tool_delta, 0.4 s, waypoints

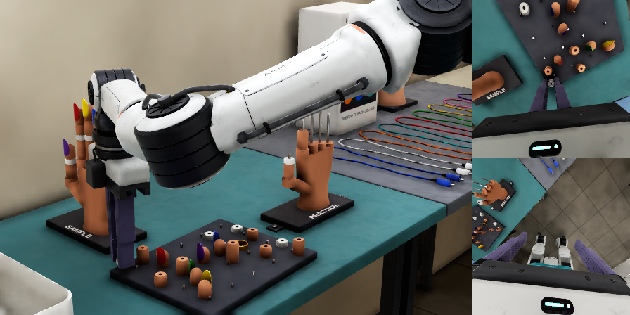R 441 204 1162, 0 100 0, 100 0 -9, 128. L -173 517 1047, 0 100 0, 50 0 -87, 17. Camera 553, 0 32 95, 100 0 0

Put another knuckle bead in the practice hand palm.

R500500500 L538494439500500498483
